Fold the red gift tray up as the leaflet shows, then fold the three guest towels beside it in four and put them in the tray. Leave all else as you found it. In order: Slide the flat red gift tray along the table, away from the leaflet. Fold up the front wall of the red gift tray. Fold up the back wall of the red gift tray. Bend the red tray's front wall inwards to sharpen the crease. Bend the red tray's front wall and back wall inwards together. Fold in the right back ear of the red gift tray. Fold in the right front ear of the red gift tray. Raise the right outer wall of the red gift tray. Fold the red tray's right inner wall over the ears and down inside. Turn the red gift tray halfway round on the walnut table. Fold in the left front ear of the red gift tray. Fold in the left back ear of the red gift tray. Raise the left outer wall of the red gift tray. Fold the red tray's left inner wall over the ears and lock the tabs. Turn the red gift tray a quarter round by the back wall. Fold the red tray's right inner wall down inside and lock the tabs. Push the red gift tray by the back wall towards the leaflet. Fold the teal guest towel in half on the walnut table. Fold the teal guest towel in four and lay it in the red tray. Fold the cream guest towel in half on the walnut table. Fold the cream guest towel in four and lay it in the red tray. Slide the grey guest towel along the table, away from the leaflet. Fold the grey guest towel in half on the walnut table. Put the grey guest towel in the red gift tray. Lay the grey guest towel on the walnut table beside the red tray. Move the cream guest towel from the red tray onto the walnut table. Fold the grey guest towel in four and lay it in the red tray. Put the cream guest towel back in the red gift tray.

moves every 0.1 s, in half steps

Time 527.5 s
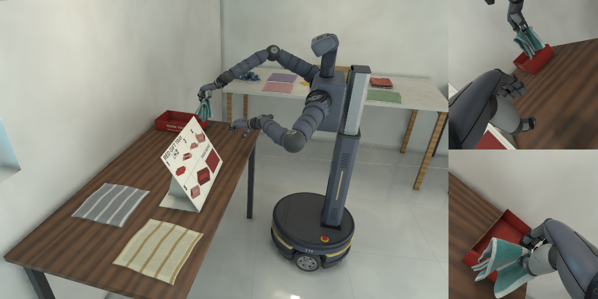C531 R462687705475597507406474524006t509539623i521558625m503562626r487555623l473555609e568619725 L513706632469591529566542438047t515484625i521422626m504422626r487422622l472419610e564661525

R509500513500502500500 L502500496 B502500508
R509500516500504500500 L500500497 B502500509
R511500517 L500500497500498500500 B502500510
R512498519500504500500 L502498496 B503500511
R515500522500504500500 L502500496 B503500512
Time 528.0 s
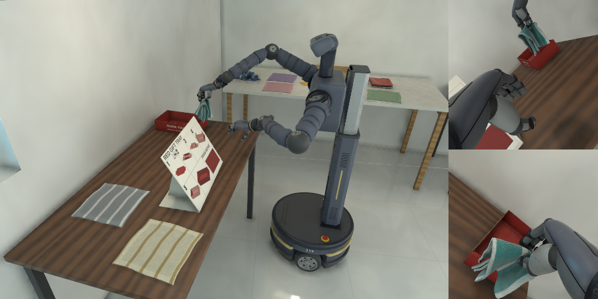C531 R461687704475596506406474523006t509539623i521558625m503562626r487555623l473555609e566617725 L512706626468591528568542441047t515484625i521422626m504422626r487422622l472419610e568661522

R516500523500504500500 L502500496 B503500513
R517500528500506500500e512486513 L502500496 B503500514
R519498529500506500500e514484512 L502500496 B503500515
R519500532500506500500e514486515 L500500497500498500500 B504500516
R519498535500506500500e515486519 L500500497 B504500516
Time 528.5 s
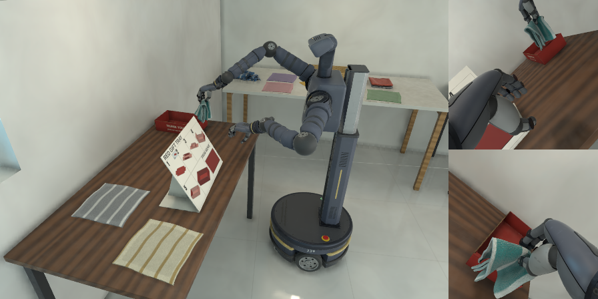C531 R461687702474596506406474522006t509539623i521558625m503562626r487555623l473555609e563614726 L512706619466591526572542445047t515484625i521422626m504422626r487422622l472419610e574660519

R520500536500506500500e515486522 L500500497 B504500517
R523500539499506499500e516488523 B504500518
R524498538500508500500 L502498496 B504500519
R524500541501508499500 L502498496 B504500520
R525500542501508499500 L503500497500498500500 B505500520
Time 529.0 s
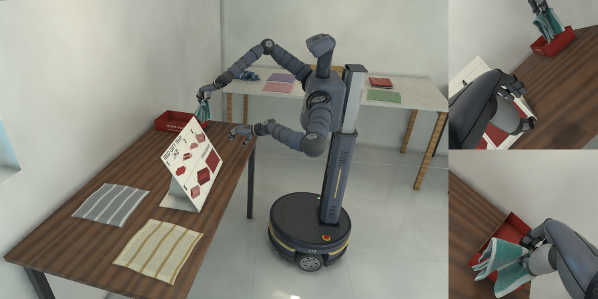C531 R460687701475597506406474521006t509539623i521558625m503562626r487555623l473555609e559610727 L512706609464591523576543450047t515484625i521422626m504422626r487422622l472419610e582660515

R527498546500508500500 L501500499 B505500521
R527500546500508500500e520496542 B505500521
R526500549500508500500e520500545 L500500497 B505500522
R528500551500508500500e522498545 B506500523
R528500551500510500500e522500545 L503500497 B506500523
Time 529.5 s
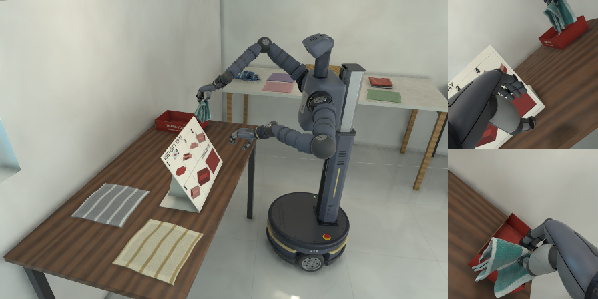C531 R460687701474596506406474521006t509539623i521558625m503562626r487555623l473555609e555609733 L513706599462591520580542457047t515484625i521422626m504422626r487422622l472419610e590660511

R528500551500510500500e524502546 B505500523
R531500553500510500500e525502548 L501500499 B505500524
R532498555500510500500e526502549 L501498499500498500500 B506500525
R531498553500510500500e526506549 B506500525
R529502555500510497500e528508551 L499500499 B506500525
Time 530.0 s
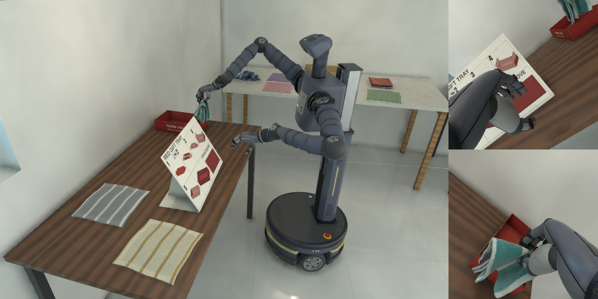C531 R460687700474596506406474521006t509539623i521558625m503562626r487555623l473555609e551610739 L515706588461591516584542466047t515484625i521422626m504422626r487422622l472419610e600659508

R532502558500510497500e529510552 B506500525
R533498559500510500500e532512552 B506500525
R533500559500510500500e533514554 B506500525
R533500559500510500500e533518554 L501500499 B506500525
R530500559500510500500e533520554 B506500526
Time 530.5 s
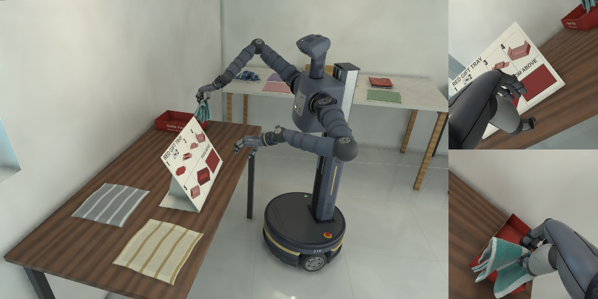C531 R460687700475597505406474521006t509539623i521558625m503562626r487555623l473555609e547613746 L518706577459591512587542474047t515484625i521422626m504422626r487422622l472419610e610660505

R532500558501510499500e533522554 B506500526
R532498558500510500500e535524552 B506500526
R533500559500512500500e536528554 B506500525
R533502559500512500500e539532554 B505500525
R532500561500510500500e541534552 B505500525
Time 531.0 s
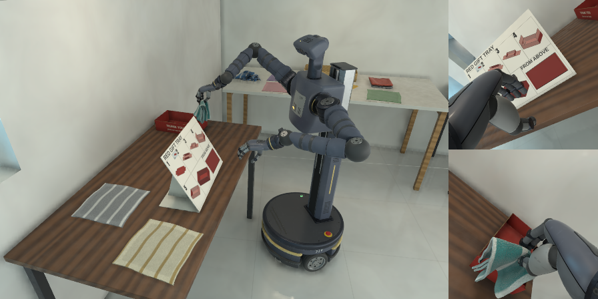C531 R460687700474597505406474521006t509539623i521558625m503562626r487555623l473555609e543621753 L522706567459591508589542482047t515484625i521422626m504422626r487422622l472419610e621659504

R530500559501510499500e541538552 B506500525
R532498558501510499500 B506500525
R530500556500510500500 B506500524
R530500556500510500500 L499500501 B506500524
R532500558500510500500 B506500524
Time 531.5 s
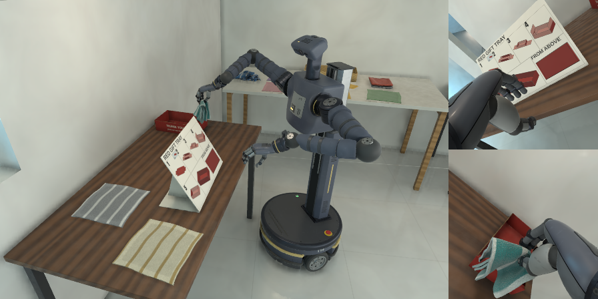C531 R460687700475597505406474520006t509539623i521558625m503562626r487555623l473555609e541631758 L526706558458591505590542489047t515484625i521422626m504422626r487422622l472419610e630660504

R529500555500510500500 B505500523
R529500555500510500500 L499500501 B505500522
R529500555501510499500 L500500503500502500500 B505500522
R529500552501510499500 B505500522
R526498549500510500500 L500500500 B505500521
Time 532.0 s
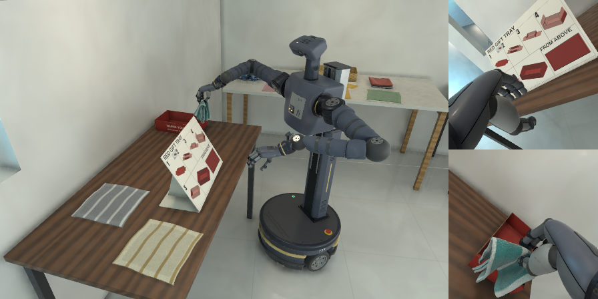C531 R460687701475597506406474521006t509539623i521558625m503562626r487555623l473555609e540648761 L531706549458591501591542497047t515484625i521422626m504422626r487422622l472419610e639660504

R526500549500510500500 L499500501 B505500520
R525500548500508500500 L497500503 B505500520
R525500545500508500500 B504500519
R525500545500508500500 L499500501 B504500518
R525500545500508500500 L499498501 B504500517
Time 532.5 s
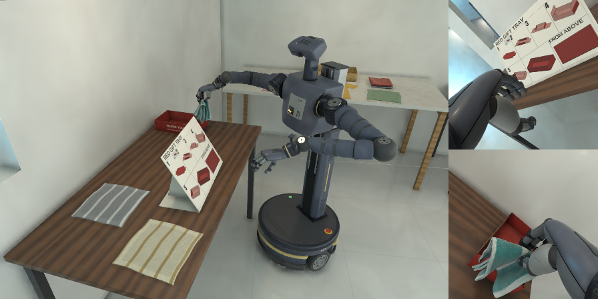C531 R460687701475597505406474521006t509539623i521558625m503562626r487555623l473555609e540667759 L535706543458591498591542503047t515484625i521422626m504422626r487422622l472419610e647660505

R524500543501508499500e531556501 L497498503500502500500 B504500516
R521500540501508499500e528552498 B504500516
R518500537500508500500e528546498 L497502503 B504500515
R519500535500506500500e528540498 B503500514
R519500535501506501500 L497500503 B503500513
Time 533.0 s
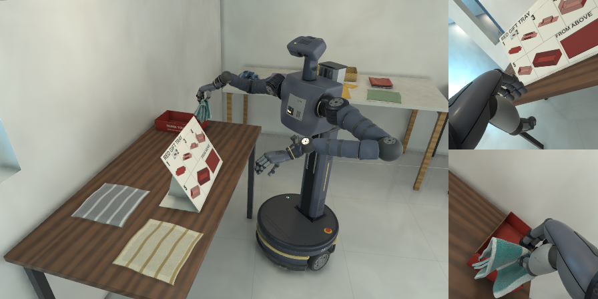C531 R460687702475597506406474522006t509539623i521558625m503562626r487555623l473555609e539681753 L538706538458591496590542508047t515484625i521422626m504422626r487422622l472419610e652660506

R517500533501506501500 L497498503 B503500512
R517500530501506499500 L496498501500502500500 B503500511
R515500527500506500500 L496500501 B502500510
R513500526500506500500e519526496 B502500509
R513500523 L499500501 B502500508
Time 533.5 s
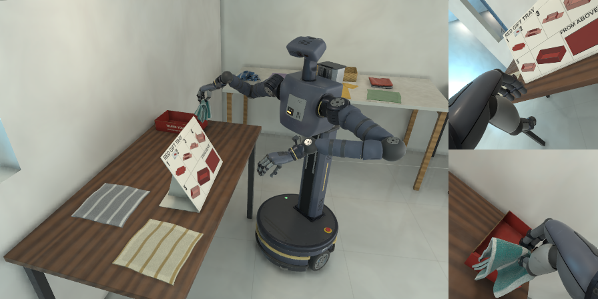C531 R461687704475597506406474523006t509539623i521558625m503562626r487555623l473555609e540688749 L540706535458591495590542510047t515484625i521422626m504422626r487422622l472419610e655660506

R511498520500504500500 L497500503 B502500507
R509500519500504500500 L494500503500502500500 B501500506
R508500517500504500500 B501500505
R508500514 L497500503 B501500503
R507498510500502500500 L497500503 B501500502
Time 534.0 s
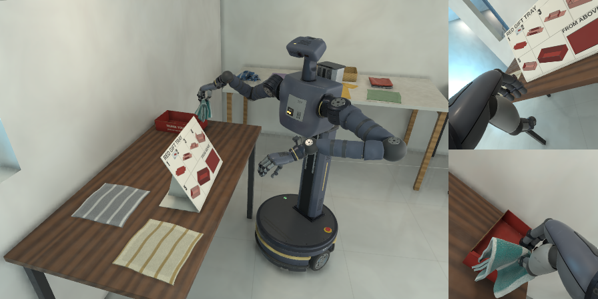C531 R461687705475597506406474523006t509539623i521558625m503562626r487555623l473555609e541691747 L541706534458591495590542511047t515484625i521422626m504422626r487422622l472419610e656661507

R504500507 L497500503
R503500506500502500500 L497500503500502500500
R503500506 L497500503
hold
R500500503 L499500501
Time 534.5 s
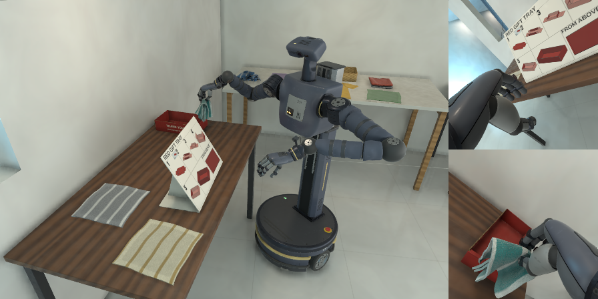C531 R462687706475597506406474524006t509539623i521558625m503561626r487555623l473555609e542692747 L540706535458591495590542510047t515484625i521422626m504422626r487422622l472419610e655661506

hold
hold
hold
hold
hold
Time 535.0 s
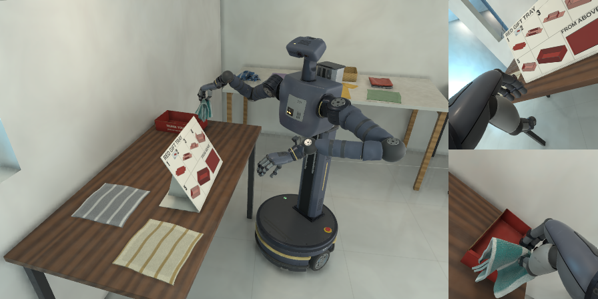C531 R462687707475597506406474524006t509539623i521558625m503561626r487555623l473555609e542692747 L540706535458591495590542510047t515484625i521422626m504422626r487422622l472419610e655661506

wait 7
R494500503
R470502514499504496500e488470511
R441504525497508491500e472446517
R431506529496510490500e467434517
R437510526496510490500e468444510
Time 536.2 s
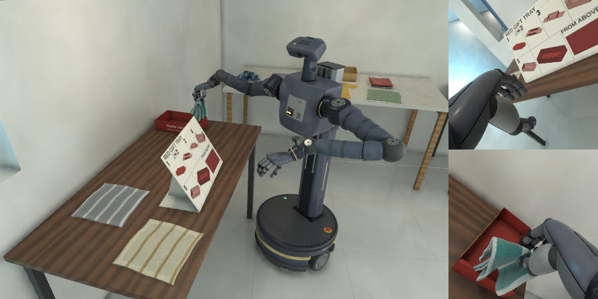C531 R452688711480598506406479529006t509539623i521557625m503561626r487555623l473555609e538682750 L540706535458591495590542510047t515484625i521422626m504422626r487422622l472419610e655661506

R451514521496508490500
R464518514497506491500
R474526510497504494500m501489496
R480536508499502496500
R484546506499500496500l500499500
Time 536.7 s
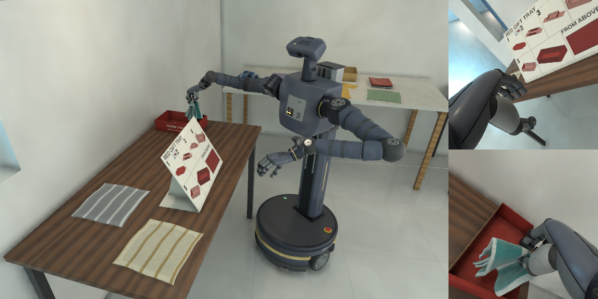C531 R442694714488599504407487533006t509538623i521557625m504561626r487555623l473555609e533676750 L540706535458591495590542510047t515484625i521422626m504422626r487422622l472419610e655661506

R486548505497500494500
R484546506497500494500e498482504
R483540508497500494500e493470504
R480530508499500496500e490468504
R477524508t509527488e487470501
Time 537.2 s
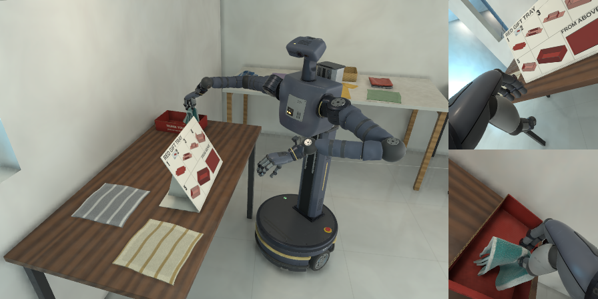C531 R438706716493600502406493533006t509538623i521557625m504560626r487555623l473554609e532670751 L540706535458591495590542510047t515484625i521422626m504422626r487422622l472419610e655661506

R473520509500500497500r500497499e482468498
R471516510499500496500e480466496
R470514512e478470494
R468514510499502499500
R468514510
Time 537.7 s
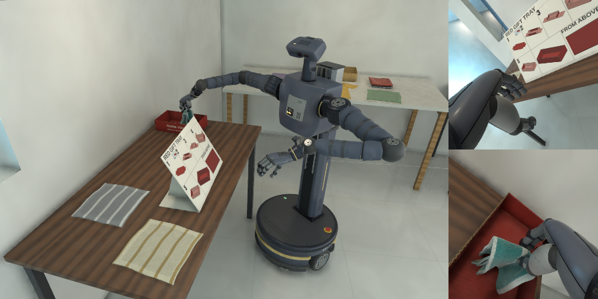C531 R430711719496600501406496533006t509538623i521557625m504560626r487554623l473554609e526662750 L540706535458591495590542510047t515484625i521422626m504422626r487422622l472419610e655661506

R468512513499500499500
R468514513
R467512512
R468512510
R470514512
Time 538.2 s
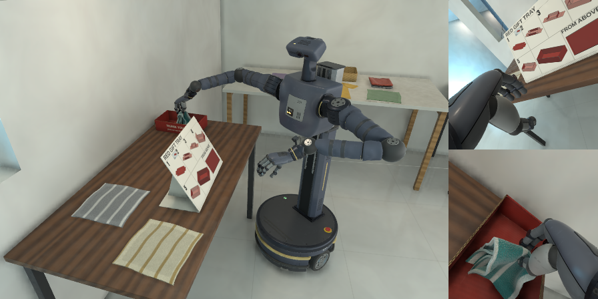C531 R421714722497600501406497533006t509538623i521557625m504560626r487554623l473554609e520658746 L540706535458591495590542510047t515484625i521422626m504422626r487422622l472419610e655661506

R470514512500500497500
R471514510
R471514510i499486494
R473516509
R474518510499502499500
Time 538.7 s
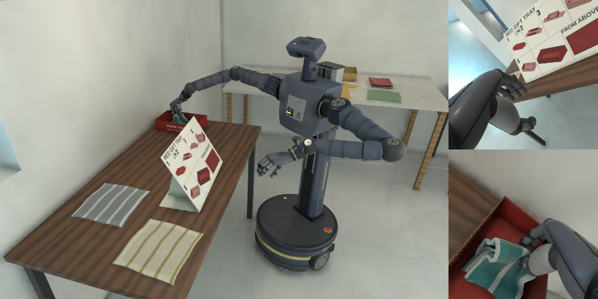C531 R414718725498600501406498533006t509538623i521556625m504560626r487554623l473554609e513653741 L540706535458591495590542510047t515484625i521422626m504422626r487422622l472419610e655661506

R474518510e475498479 Le501500501
R476520509e477502481
R480522508e479500481
R480516505500500500500t509528488e481498482
R486516505
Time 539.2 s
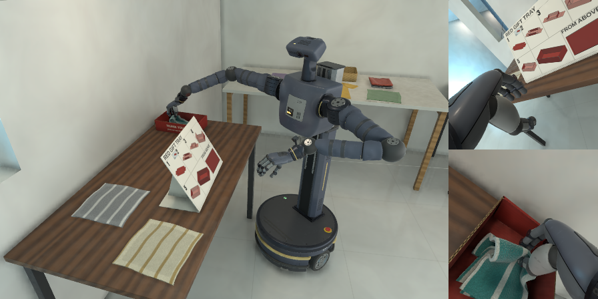C531 R407724727499600500406499533006t509538623i521556625m504560626r487554623l473554609e507653736 L540706535458591495590542510047t515484625i521422626m504422626r487422622l472419610e655661506

R488516505
R488514505500500500500
R490514504
R493512501
hold
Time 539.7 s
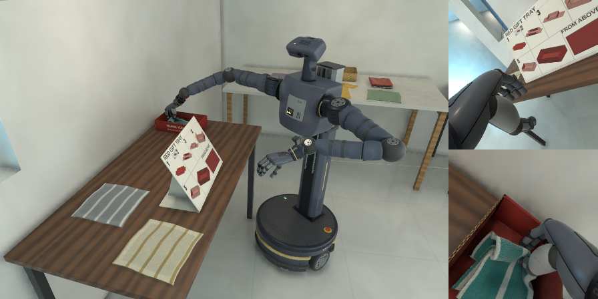C531 R405728728500600500406500533006t509538623i521556625m504560626r487554623l473554609e503653732 L540706535458591495590542510047t515484625i521422626m504422626r487422622l472419610e655661506

R500502503
hold
R500500500
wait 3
R501500499
hold
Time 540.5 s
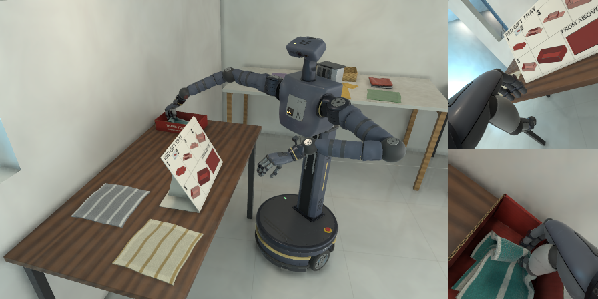C531 R405728728500600500406500533006t509538623i521556625m504560626r487554623l473554609e503653732 L540706535458591495590542510047t515484625i521422626m504422626r487422622l472419610e655661506

R500500500
hold
hold
R500470500501500507500
R500442500505500514500
R501430501506500519500
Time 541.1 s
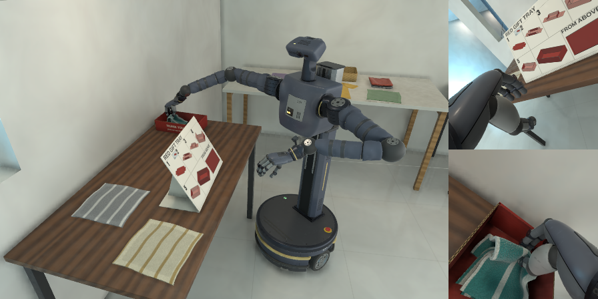C531 R404720728493600502406492533006t509538623i521557625m504560626r487554623l473554609e506653735 L540706535458591495590542510047t515484625i521422626m504422626r487422622l472419610e655661506

R500432500508500520500
R496436501508500520500
R493438501508500520500i499485494
R491434503508500523500m501489495
R490430504509500527500
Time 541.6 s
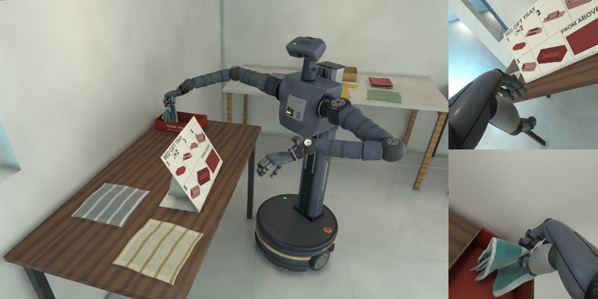C531 R402702729473596510410471532005t509539623i523557625m504561627r487554623l473554609e513654742 L540706535458591495590542510047t515484625i521422626m504422626r487422622l472419610e655661506

R487434507510500529500m500488495r501497499
R481440506510500529500
R477454508510502529500
R476470509512502530500l500499500
R467484512510500532500
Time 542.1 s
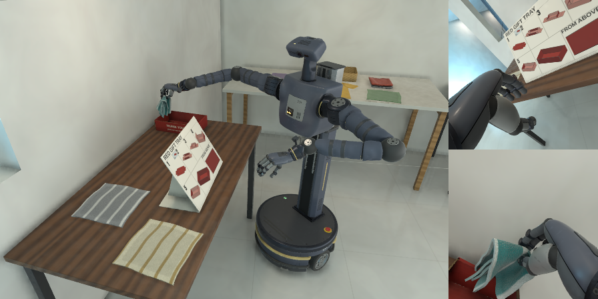C531 R395689731448583519421445528005t510539623i523558626m503561627r487553622l472553609e516654743 L540706535458591495590542510047t515484625i521422626m504422626r487422622l472419610e655661506

R458492514509500530500
R457498515510500529500
R463502513510500529500
R471510510509500522500
R481520506505500514500
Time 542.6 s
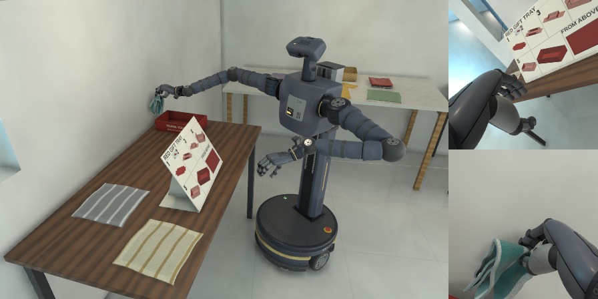C531 R385689735431568525436427522005t510540623i523558626m503561627r487553622l472553609e510654738 L540706535458591495590542510047t515484625i521422626m504422626r487422622l472419610e655661506

R489536502504500510500
R494548503503500509500
R496534501
R499512501
hold
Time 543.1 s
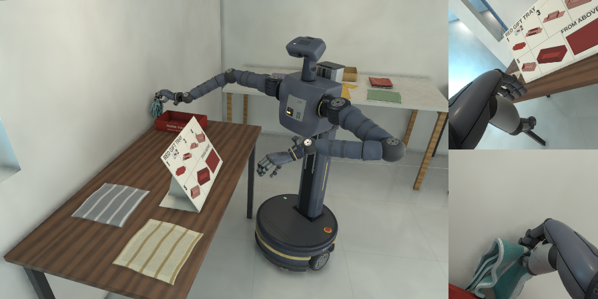C531 R383697735428564526439423521005t510540623i523558626m503561627r487553622l472553609e506656735 L540706535458591495590542510047t515484625i521422626m504422626r487422622l472419610e655661506

hold
hold
hold
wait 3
R513502496
R523504492
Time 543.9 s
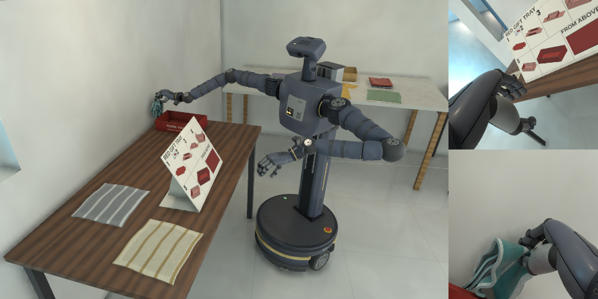C531 R384697735428564526439423521005t510540623i523558626m503561627r487553622l472553609e506656735 L540706535458591495590542510047t515484625i521422626m504422626r487422622l472419610e655661506

R529508490
R530510491
R529518490
R529524490499500499500
R529528490
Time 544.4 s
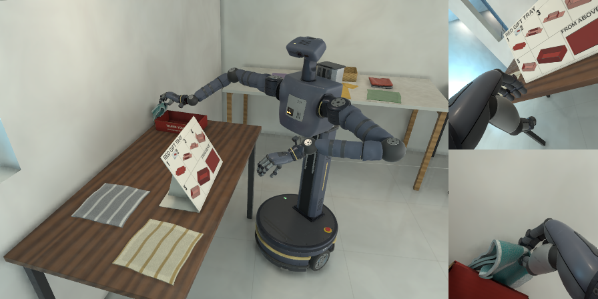C531 R392701732428565525439424522005t510540623i523558626m503561627r487553622l472553609e511656739 L540706535458591495590542510047t515484625i521422626m504422626r487422622l472419610e655661506

R527528491
R527528491500500497500
R526526490
R526524490499500496500
R527524491499500496500
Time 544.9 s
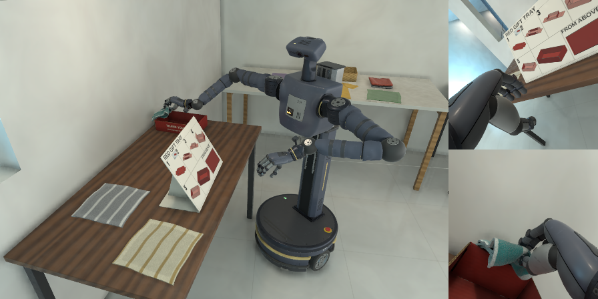C531 R399708729430566525437425522005t510540623i523558626m503561627r487553622l472553609e513657741 L540706535458591495590542510047t515484625i521422626m504422626r487422622l472419610e655661506

R527524491499500496500
R527522491499500496500
R526522490497500494500
R524522491497500494500
R523520492497500494500
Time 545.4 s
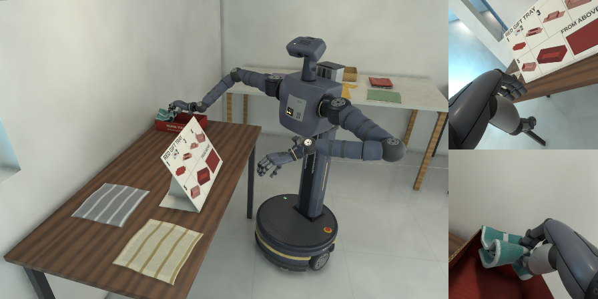C531 R406715727433570524434429523005t510540623i523558626m503561627r488553622l472553609e515657743 L540706535458591495590542510047t515484625i521422626m504422626r487422622l472419610e655661506

R521518494497500494500
R520516492497500494500
R520516492497500494500
R520516492496500493500
R519516494497500491500
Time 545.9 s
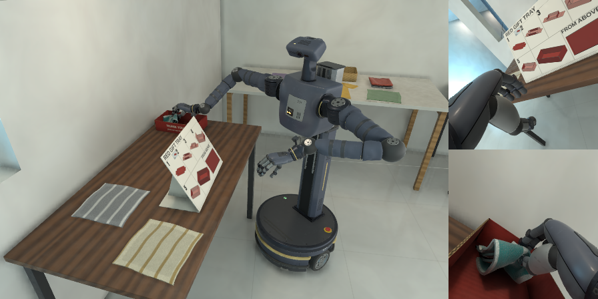C531 R412720725437574522430433525005t510540623i523558626m503561627r488552622l472553609e517657744 L540706535458591495590542510047t515484625i521422626m504422626r487422622l472419610e655661506

R519514494497500491500
R517514495497500494500
R514512495497500494500
R513512493497500491500
R512512495497500491500
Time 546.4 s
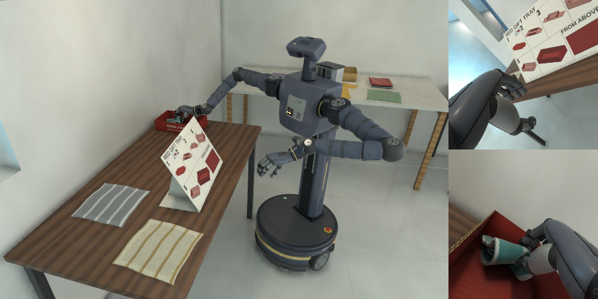C531 R417724723442579521426439526005t510539623i523558626m503561627r488552622l472553609e518656745 L540706535458591495590542510047t515484625i521422626m504422626r487422622l472419610e655661506

R512512495496500493500t508527488
R510510496496500493500
R510508496497500491500
hold
R503502500
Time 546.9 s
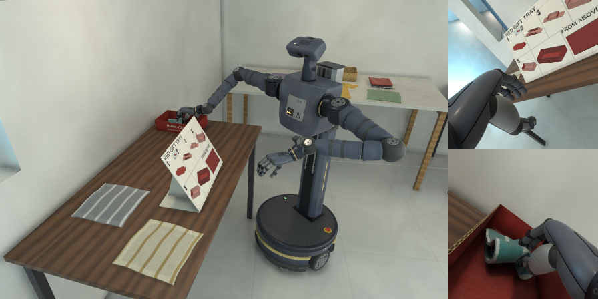C531 R419726722447583519422444528005t510539623i523557626m503560626r488552622l472553609e519656746 L540706535458591495590542510047t515484625i521422626m504422626r487422622l472419610e655661506

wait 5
R500500503
hold
hold
hold
R506504497499500499500
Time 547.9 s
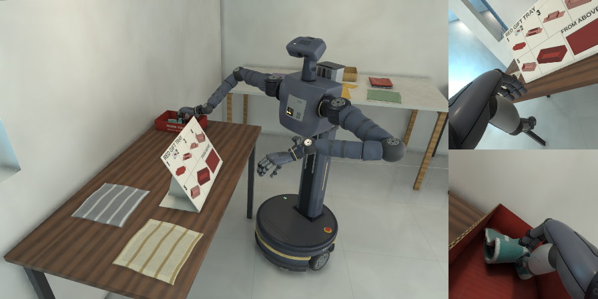C531 R419726723447583519422444528005t510539623i523557626m503560627r488552622l472553609e519656746 L540706535458591495590542510047t515484625i521422626m504422626r487422622l472419610e655661506

R511506498
R514508498499500496500
R514508498499500496500
R513508496499500496500
R510508496499500496500
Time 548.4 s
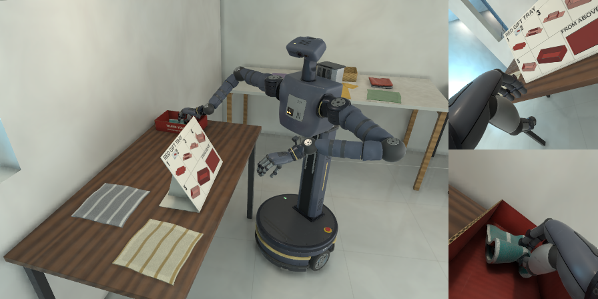C531 R423728722450585518420447528005t510539623i523557626m503560626r488552622l472553609e521656747 L540706535458591495590542510047t515484625i521422626m504422626r487422622l472419610e655661506

R510506496497500494500
R510506496497500494500
R510504496497500494500
R509504497497500494500
R506504497
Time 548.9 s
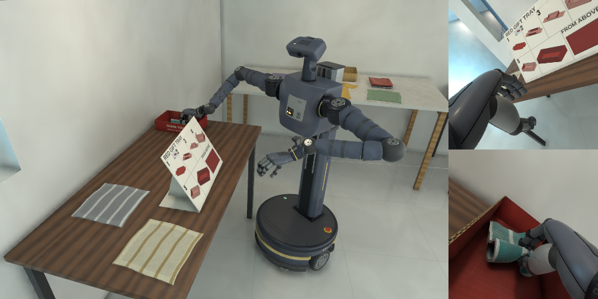C531 R425730721454587516418451529005t510539624i523557625m503560626r488553622l472553609e522656748 L540706535458591495590542510047t515484625i521422626m504422626r487422622l472419610e655661506

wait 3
Rt508525490i497486495l500501500
Rt506515495i498492497m501493497r500502500l500503500
R503500500t505500500i499501500m501499499r500507500l500507500
Rt505495501i499504500m501501499r500508499l500508500
Rt506495500r500508500l500507500
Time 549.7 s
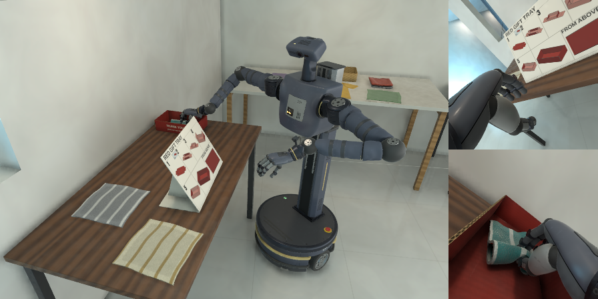C531 R426730721454587516418451529011t512535625i522560626m504561626r488558621l472559609e522656748 L540706535458591495590542510047t515484625i521422626m504422626r487422622l472419610e655661506

Rt505497500r500506500
Rm500498499
Rt503500500
Rt502497499i500504499m499502499r500505500l500503500
R501500499
